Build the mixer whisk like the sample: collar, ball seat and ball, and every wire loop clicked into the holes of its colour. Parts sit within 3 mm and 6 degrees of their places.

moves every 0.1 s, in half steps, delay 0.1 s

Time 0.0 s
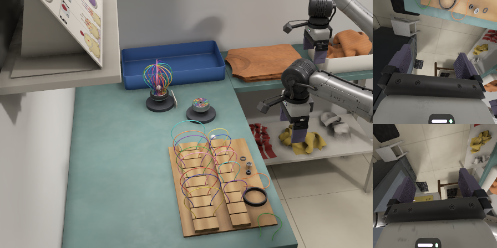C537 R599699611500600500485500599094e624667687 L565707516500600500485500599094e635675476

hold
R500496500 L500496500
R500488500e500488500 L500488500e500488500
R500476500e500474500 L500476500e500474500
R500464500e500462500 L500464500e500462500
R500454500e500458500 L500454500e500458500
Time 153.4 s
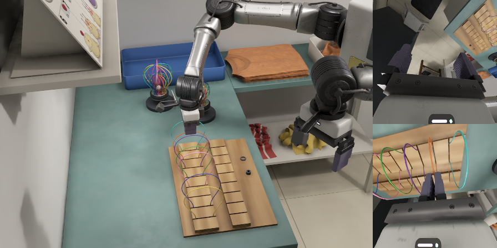C537 R491750571500600500485500599002e520668639 L562662438500600500439500580094e642632444

hold
R500496500
R500476500
R499450499
R499422499
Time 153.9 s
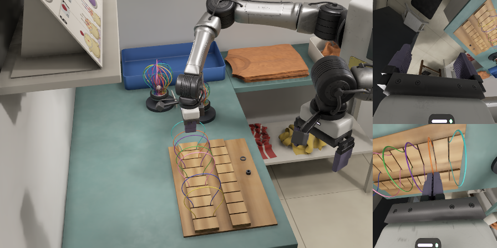C537 R491747571500600500485500599001e520667639 L562662438500600500439500580094e642632444

R500404500
R500394503e511454522
R501392507500502500500
R500394516500506500500
R504398529501512499500
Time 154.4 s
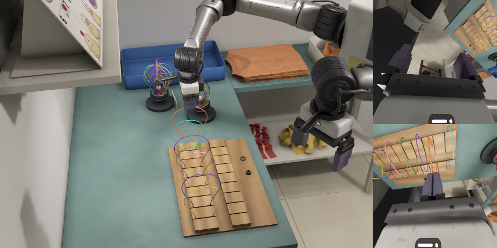C537 R491721572499600499486500599001e522658645 L562662438500600500439500580094e642632444

R506410546501518499500
R508420560500522500500
R510440574500528500500
R512456586501532499500
R513476593501536499500
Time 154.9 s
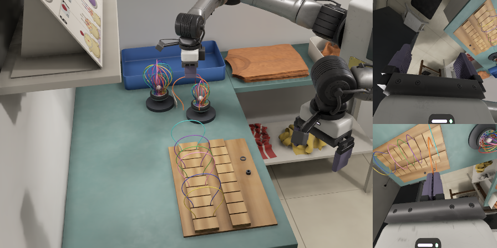C537 R493701587499600500505500600001e529654658 L562662438500600500439500580094e642632444

R513490596500538500500
R514502597500538500500
R511506597501536499500
R513508596501536499500
R513508596500536500500
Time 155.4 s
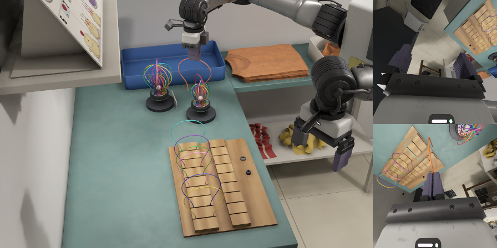C537 R496699612500600500537500593001e541663677 L562662438500600500439500580094e642632444

R513508596500536500500
R511508597500536500500
R511506594501536499500e552548537
R512506589501534499500e550550533
R510506571500528500500
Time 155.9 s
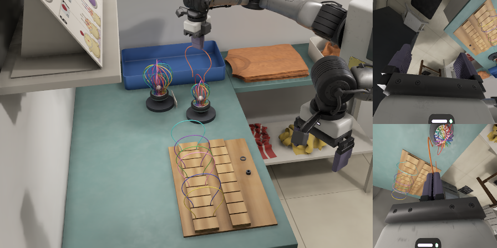C537 R499701637500600500565500576001e555675690 L562662438500600500439500580094e642632444

R507504550500520500500
R504502526
hold
hold
hold
R499524501
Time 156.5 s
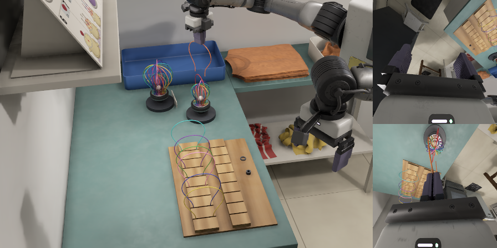C537 R500702646500600500574500567001e562681694 L562662438500600500439500580094e642632444

R499552501
R501578501
R501590501
R500598500
R500596500500502500500
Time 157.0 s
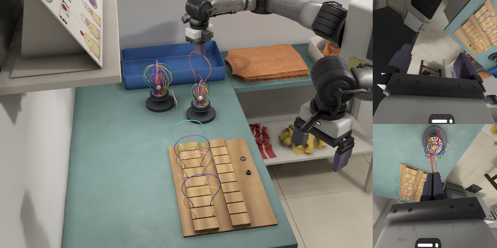C537 R500716646500600500574500567001e564682695 L562662438500600500439500580094e642632444

R500580500e504506502
R500562500
R500540500
R500528500
R499520499e497490500
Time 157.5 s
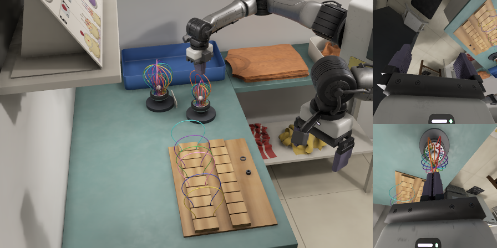C537 R500735646500600500574500567001e565682696 L562662438500600500439500580094e642632444

R501520499e499488501
R503520497e499488501
R503518497e497490500
R504520499
R506516500
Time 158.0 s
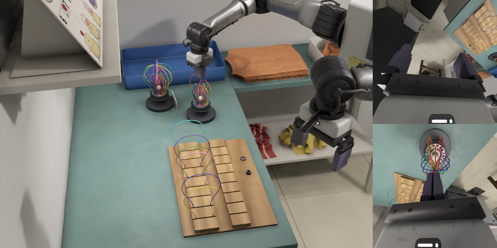C537 R500739646500600500574500567001e564680695 L562662438500600500440500580094e642632444

R504510502
R504502502
R501496501
R500492500
R497490500
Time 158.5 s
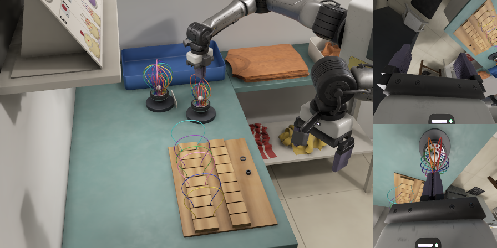C537 R500739646500600500574500567001e564679695 L562662438500600500439500580094e642632444

hold
hold
hold
R500502500
R500506500500500500512
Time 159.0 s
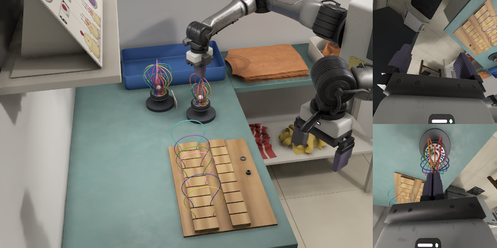C537 R500738646500600500574500567001e564679695 L562662438500600500439500580094e642632444

hold
hold
R500500500
R500500500
R500488497
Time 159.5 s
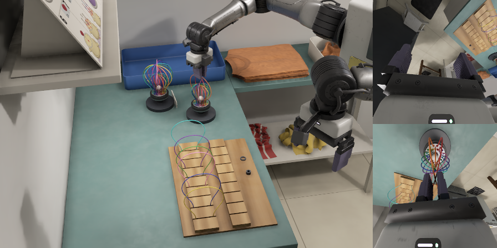C537 R500739646500600500574500567013e564679695 L562662438500600500439500580094e642632444

R501476492500498500520
R500480476500494500500
R501492456500490500500
R502500426500486500500
R500502404500482500500
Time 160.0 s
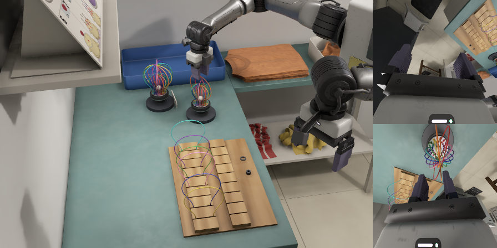C537 R500735639500600500571500570033e561678694 L562662438500600500439500580094e642632444

R500504391500478500500
R500506388500478500500
R503506388500478500500
R503504388500478500500
R501504387499478501500
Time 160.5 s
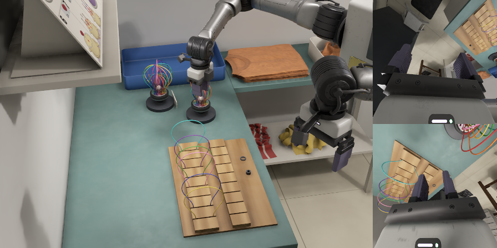C537 R501736611500600501556499583033e543669680 L562662438500600500439500580094e642632444

R500504388499478501500
R501506387499478499500
R500504388499478499500
R501504390500478500500
R503504388500478500500
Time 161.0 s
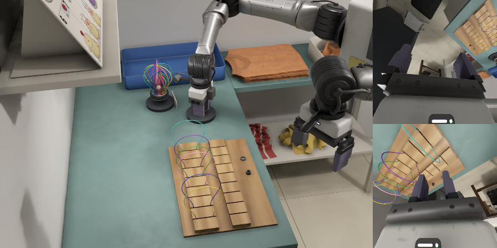C537 R501738582500600500539500592033e527664657 L562662438500600500439500580094e642632444

R501506387499478501500
R501506387499478501500
R501504390500478500500
R501504390500478500500
R501504387499478501500e490504392
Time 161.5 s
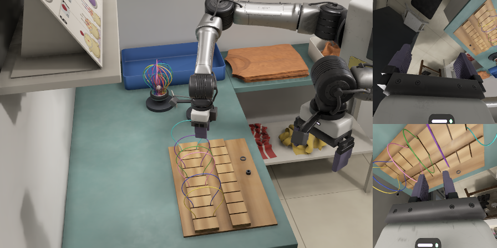C537 R501739552500600501519499598033e518664630 L562662438500600500439500580094e642632444

R501506387499478501500e497502391
R500504388500478500500
R501506390500478500500
R503504388500478500500
R502506391499480501500
